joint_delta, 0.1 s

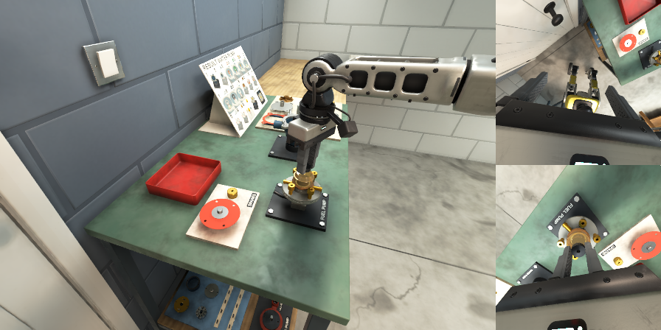R joints 109 61 -111 93 -81 85 -166, 462 -349 138, 0 0 -100, -28 96 0, 25. L joints 156 22 -124 77 -33 104 -136, 380 136 457, 0 0 -100, 0 -100 0, 110. Torso joints 431. Base. Head -25 36. Camera 119 -37 460, 73 -34 -59, -42 -91 0

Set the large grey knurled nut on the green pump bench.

R514496510494509522508496 B500500500
